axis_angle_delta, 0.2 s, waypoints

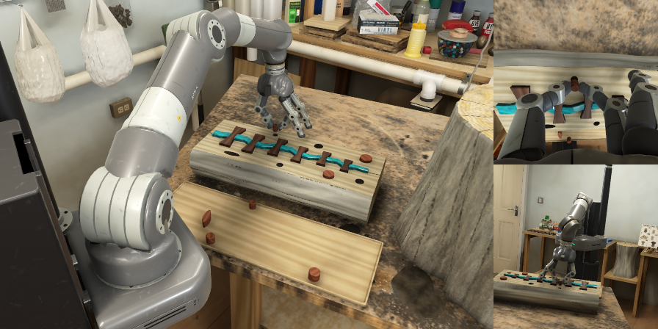R 653 431 156, 3 -5 -100, 54 -84 6, 10, tips 0 -20 175, 30 101 174, 0 14 178, -30 98 176. Base. Camera -34 -510 794, 43 70 -57, 85 -52 0

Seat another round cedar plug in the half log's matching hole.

position: 0.0 -0.1 -1.0; rotation: 0.99 -0.11 0.01 0.5; gripper: 0.0; thumb: 0.0 0.8 -0.3; index: 0.0 0.0 0.0; middle: 0.0 -1.3 -0.5; ring: 0.0 0.0 0.0
base: 0.0 0.0 0.0
